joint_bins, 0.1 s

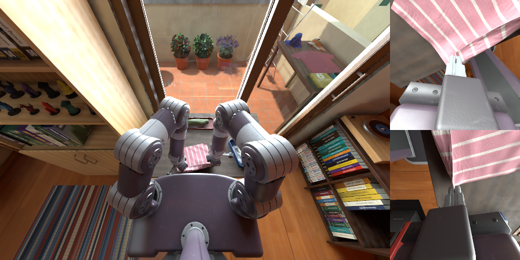R joints -19 23 65 96 0 -4 -81, 283 -113 75, -1 0 -100, 99 17 -1, 2. L joints -27 39 46 113 0 -18 -13, 253 91 68, 1 0 -100, -64 -77 0, 2. Torso joints 832. Base. Head 0 57. Camera 12 0 894, 54 0 -84, 0 -100 0

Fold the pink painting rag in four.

128 128 125 126 127 133 127 8 133 126 126 128 127 131 131 8 128 128 128 128 128 128
